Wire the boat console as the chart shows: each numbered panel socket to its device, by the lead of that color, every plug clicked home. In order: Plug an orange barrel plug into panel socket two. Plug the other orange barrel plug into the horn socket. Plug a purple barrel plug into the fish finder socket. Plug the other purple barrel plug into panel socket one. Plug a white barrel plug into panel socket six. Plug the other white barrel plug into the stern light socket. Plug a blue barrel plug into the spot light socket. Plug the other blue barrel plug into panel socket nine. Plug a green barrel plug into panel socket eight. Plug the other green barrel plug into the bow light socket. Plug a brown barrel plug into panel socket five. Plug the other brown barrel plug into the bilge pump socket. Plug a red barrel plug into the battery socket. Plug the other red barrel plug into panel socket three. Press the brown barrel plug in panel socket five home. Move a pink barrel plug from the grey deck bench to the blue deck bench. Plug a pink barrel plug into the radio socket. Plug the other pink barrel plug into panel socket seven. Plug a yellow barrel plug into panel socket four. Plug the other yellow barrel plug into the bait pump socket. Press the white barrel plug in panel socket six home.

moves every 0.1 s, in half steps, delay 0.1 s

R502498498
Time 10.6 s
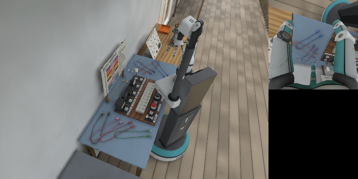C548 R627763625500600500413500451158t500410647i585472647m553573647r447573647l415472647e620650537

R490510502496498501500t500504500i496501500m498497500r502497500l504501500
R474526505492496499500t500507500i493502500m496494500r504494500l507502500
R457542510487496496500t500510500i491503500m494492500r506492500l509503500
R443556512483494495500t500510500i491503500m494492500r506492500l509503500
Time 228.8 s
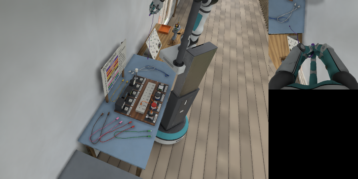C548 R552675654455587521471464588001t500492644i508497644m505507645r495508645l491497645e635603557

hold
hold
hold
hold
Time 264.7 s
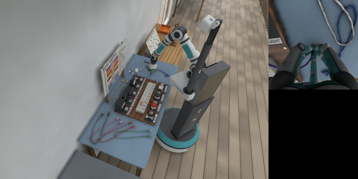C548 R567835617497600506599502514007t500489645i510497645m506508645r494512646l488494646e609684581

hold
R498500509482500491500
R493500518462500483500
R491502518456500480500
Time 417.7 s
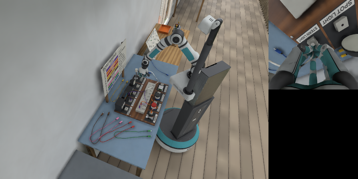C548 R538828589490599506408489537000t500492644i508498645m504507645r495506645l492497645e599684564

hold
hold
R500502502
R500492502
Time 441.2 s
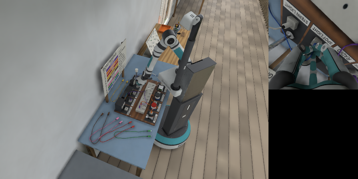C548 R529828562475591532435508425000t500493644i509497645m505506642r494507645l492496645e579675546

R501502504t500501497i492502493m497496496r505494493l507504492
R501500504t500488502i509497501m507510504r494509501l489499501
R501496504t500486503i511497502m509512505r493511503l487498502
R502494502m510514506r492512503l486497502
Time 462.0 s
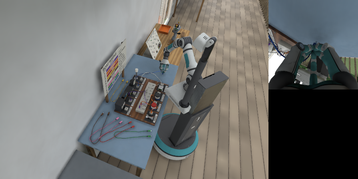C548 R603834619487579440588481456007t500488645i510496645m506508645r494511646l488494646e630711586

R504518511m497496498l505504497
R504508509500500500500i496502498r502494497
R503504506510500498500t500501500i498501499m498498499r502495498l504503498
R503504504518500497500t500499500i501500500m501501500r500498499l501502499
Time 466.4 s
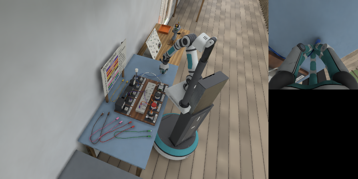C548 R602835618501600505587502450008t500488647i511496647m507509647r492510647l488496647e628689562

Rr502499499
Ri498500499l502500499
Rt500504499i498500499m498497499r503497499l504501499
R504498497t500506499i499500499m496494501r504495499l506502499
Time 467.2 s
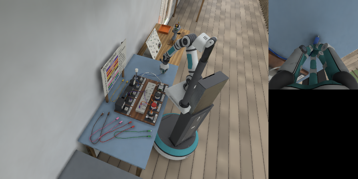C548 R603835617501600505587502450003t500491649i513497647m506507650r494509651l490497651e628689562

R502496500t500509498i497500499m497497497r505492496
Rt500512493i488503494m489486495r510484491l518506491
R502494500t500517488i480506488m483478489r515476484l527508485
R502490500t500521485i477507484m481475483r518472480l532509480
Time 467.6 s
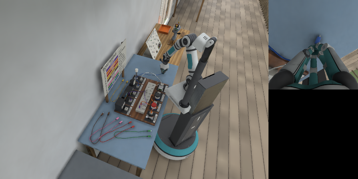C548 R603835618501600505587502450000t500493650i511496647m505505650r496508651l491498651e628689561

R502482500i478508485
R502474498t500522486
R502474498
R502484500
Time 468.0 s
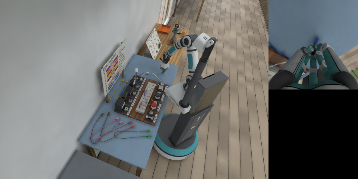C548 R603831617501600505587502450000t500492649i510494646m504502649r495507651l492497651e629688559

hold
hold
hold
hold
R499494504484500503500t500521487i481509487m484481485r517476483l528510483
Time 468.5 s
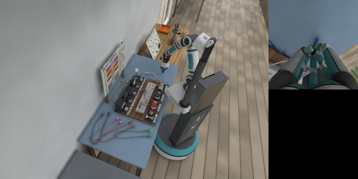C548 R603830618501600505587502450000t500492649i510494646m504502649r495507651l492497651e630687558

R493490507470500505500t500518489i484508490m486485488r515479486l524508486
R488492510463500509500t500516491i487507492m488487490r513482488l522507488
R485496507461500509500t500515492i488506493m489489492r512484490l520507490
R483500507459500510500t500514493i489506494m490490493r511485491l518506491
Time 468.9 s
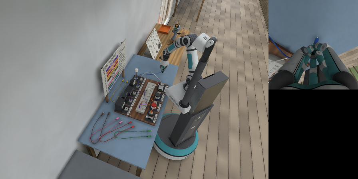C548 R601828618498599487587495450000t500492649i511494647m504503650r495507651l491497651e630691564

R485504507461500509500t500513493i490506495r510486492l517506492
R491508508467500508500i491505495m491491494
R495510507477500506500t500512493m492492494r509486492l516505492
R500512502494500503500t500508495i493504496m494495496r507490494l512504494
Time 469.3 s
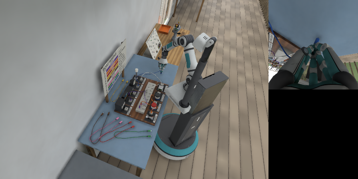C548 R597829619492591459587487453000t500492650i511494647m504503650r495508651l491497651e628701576

R506516497512500498500t500500497i498503498m500502498r501497496l503501496
R505516495521500494500t500493499i501502499m505510500r496505498l494498498
R503518495525500493500t500495497i501502499m505509496r497504494l496499494
R502514498530500495500t500496498m506510497r498504495l496499493
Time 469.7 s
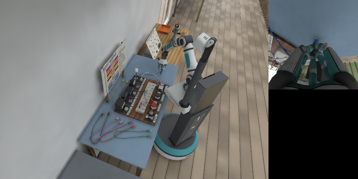C548 R597832620493593465587488452005t500488648i513495647m505506648r492509650l488496650e627700575

R499508496530500495500t500499499m503505499r500501498l498499497
R501502496520500496500m501501501l499500500
R502498498
Rt500501500l501500501
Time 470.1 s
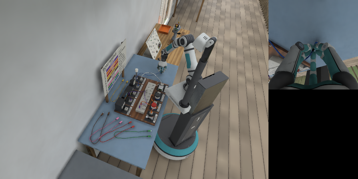C548 R597835620496598481587494451013t500486646i513496647m509512646r492511647l486496646e627696571

Rm499499500
hold
R502498500502500500500l501500500
R504500501506500499500
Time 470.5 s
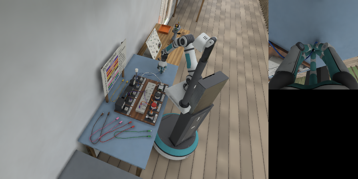C548 R597834620496598481587494450011t500486646i513496647m508511647r492511647l486495647e627696570

R507500505512500498500
R510500508516500497500
R512500508517500495500
R509502506517500495500
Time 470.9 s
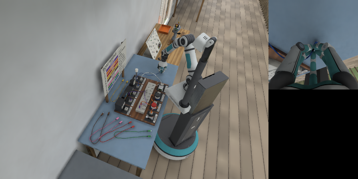C548 R599835622498600490587497450011t500486646i513496647m508511647r492511647l487495647e627694568

R505500505518500497500t500501500i498501500m499498500r501499500l502501500
R502500502514500497500t500502499i497501498m498497498r502498498l503501498
R502500498510498498500t500504498i494502497m496494497r504494497l507502497
R502498498508498499500t500504498i494502497m496495497r504494497
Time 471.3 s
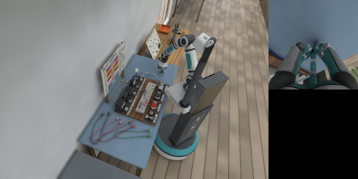C548 R599835623501600502587500450009t500488646i512496646m507510646r492510646l488496646e626692565

R502498498506500499500l506502497
hold
hold
hold
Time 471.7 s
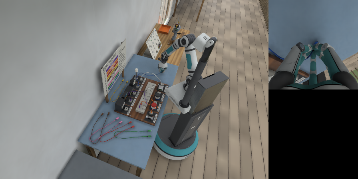C548 R599835623501600505587501450006t500489646i511496646m506509646r493509646l489496646e626692564

R507494507483500507500
R511490516468500514500
R512492522460500517500
R510496521461500519500
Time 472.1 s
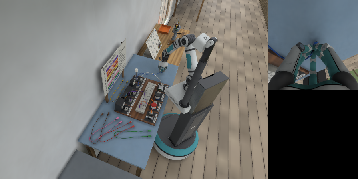C548 R600834624497600493587499450006t500489646i510496646m506509646r493509646l489496646e628694568

R509498517463502519500t500499501i500500501m500500501r500501501l499500501
R509500515470500514500t500500501i499501499m499499499r501498499l502501499
R508502511483500507500t500503499i495502497m497495497r504494497l506503497
R505504507498500500500t500501500i500501500m500499500r501499500l500501500
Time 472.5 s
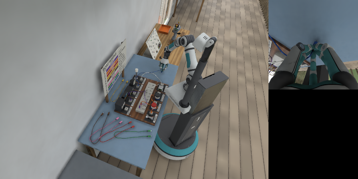C548 R602834628484592465587496451008t500488647i511496646m506509646r493510647l488496647e632704581

R503502504511500496500t500501500i500500501l501501500
R502502498521500492500r501500500
R499500494526500489500
R499498494528500487500r501499499l503501499
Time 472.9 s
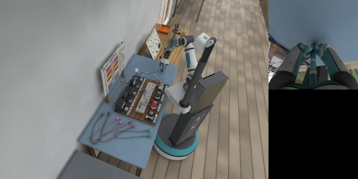C548 R602835629488596474587498450008t500488647i512496647m507510647r493510647l488496647e631700576

R499500494528500487500
R501500494528500487500
R499500492528500489500m499499499
R499502492524500489500
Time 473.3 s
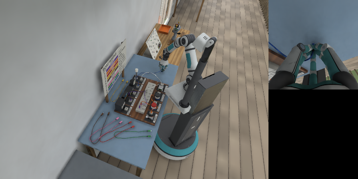C548 R602835628497600495587500450008t500488647i512496647m507510647r493510647l489497647e628694569

R501502496515500493500r501499499
hold
hold
Rr501498499
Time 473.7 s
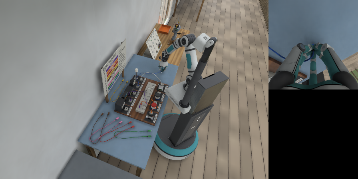C548 R601835628501600505587501450008t500488647i512496647m507510647r493510647l489497647e627693567

hold
Ri497501499m498498499r501499499
Ri493502500m496495500r500499500l501500500
hold
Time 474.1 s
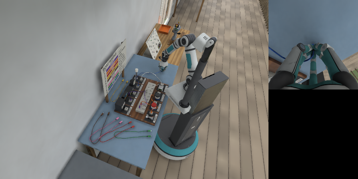C548 R602835628501600505587501450008t500488647i512496647m507510647r493510647l489496647e627693567

Rt500504498i493502497m497495497r503496498l505502498
R502504498t500508497i490503493m494492494r506492495l510503495
Rm495493494
R504502497t500506497
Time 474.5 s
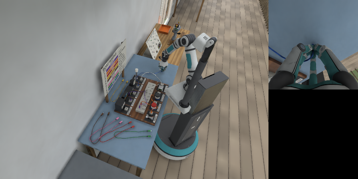C548 R601835628501600505587502450004t500490646i509497648m506507647r493509646l489496647e627693566

Rm495493495r505494496l509503495
Rt500506496i490503494m494492494r505493495l510503494
Rt500507496i489504493m493491493r506492494l511504493
Rt500508496i488504492m493490493r507491494l512504493
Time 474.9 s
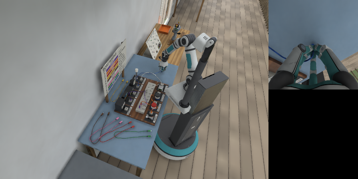C548 R601835628501600505587501450003t500491646i508497647m506507647r494508646l490497647e627693566

R502500500t500509495i487504491m492489492r507490493l513504492
Rt500510495i486505491m491488491r508489493l514505492
Rt500510494i485505490m490487490r509488491l515505491
Rt500511493i483505489m490486489r509487490l516505490
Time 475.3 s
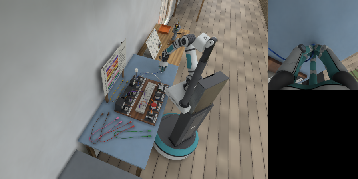C548 R601834628501600505587501450002t500491646i508498647m505507647r495508646l492497646e627693566

Rt500512492i482506488m489485488r510486489l517506489
R504494499t500513492i481506487m488484487r511485488l518506488
R504486499i480506486r511484488l519506487
R502476500t500514491i479507485m487483486r512483487l520506486
R502472500t500513492i481506486m488485487r511485488l519506487
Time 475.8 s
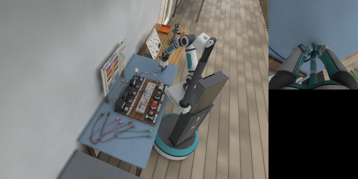C548 R602833628501600505587501450001t500491646i507498646m505506646r495507646l492497646e628692566

R502480498
hold
R502498500
hold
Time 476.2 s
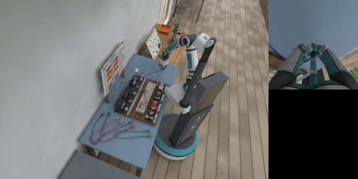C548 R601829628501600505587501450001t500491646i507498646m505506646r495507646l492497646e629690563

R502494500t500516490i478507484m486482484r513482485l522507484
R502474498504498501500t500520486i473509478m483478478r516478479l527509478
R501450494509496502500i472509477m483477477r516477478l528509478
R495430485511486504500t500521485i471509475m482476476r517476477l529509476
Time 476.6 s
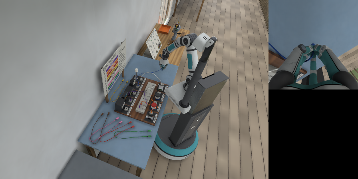C548 R601824628500600508587504451001t500492646i507498646m505506646r495507646l492497646e631687559

R487418476511476502500i470510474m482475475r517475476l530510475
R475420462508464501500t500522484i469510473m481475474r518475475l530510474
R464432448506456499500t500523483i469510472m480474473r519474474l531510473
R458450439504452497500t500523482i468510470m480473471r519473472l532511471
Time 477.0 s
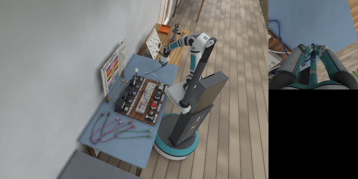C548 R597809621497599514596507471000t500492646i507498646m505506646r495507646l492497646e635681547

R456468435501452496500t500524481i467511469m479472470r520473471l533511470
R456480437499452494500i466511468m479472469r520472470l534511469
R458488439497452494500t500525481i465511467m478471468r520471469l534511468
R458492439495452495500t500525480i465511466m478470466r521471468l535511467
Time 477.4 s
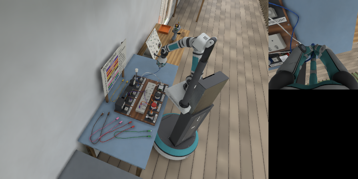C548 R587803607496599514600503508000t500492646i507498646m505506646r495507646l492497646e637677535

R459494440495452495500t500526479i464512464m478470465r521470466l536512465
R459498440497452494500i463512463m477469463r522469465
R459500440497452494500t500527478i463512462r522469464l537512463
R461498440497452492500t500526479i464512464m478470465r521470466l536512465
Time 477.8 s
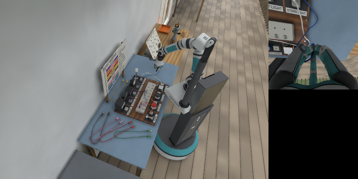C548 R577802594496599510590499544000t500493646i507498646m505506646r495507646l492497646e637677531

R460500438495452493500t500528476i461512459m476468460r523468461l538513460
R458502439495452495500t500529475i461513458m475467458r523467460l539513459
R456506439495454495500i460513457m475466457r524467459l540513458
R456516437494454491500t500528477i462512460m476468461r523468462l538512461
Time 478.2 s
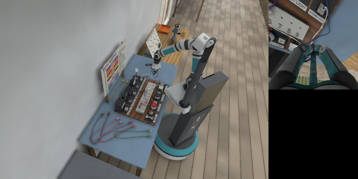C548 R566803578499600506565496576000t500493645i507498646m505506646r495507646l492498646e633677529

R459530440494454489500i461512459m476467459r523468461
R467546453492462487500t500526480i464512465m477470465r521470467l536512466
R478556467490472488500t500525480i465511466m478470466l535511467
R489554482490486490500t500522483i468510471m480473471r519473472l532510472
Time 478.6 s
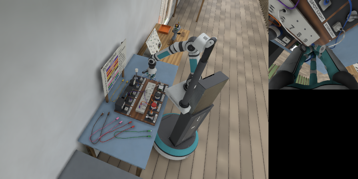C548 R559811568507600503541495591000t500493645i507498646m505506646r495507646l492498646e624679531

R497542492494496491500t500522484i469510472m480474473r518474474l531510473
R502524498
hold
hold
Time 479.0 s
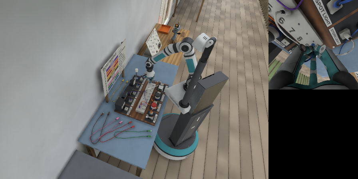C548 R558819566513599499537496593000t500493646i507498646m505506646r495507646l492498646e614684535

hold
R502504500
R500510502
R502512502
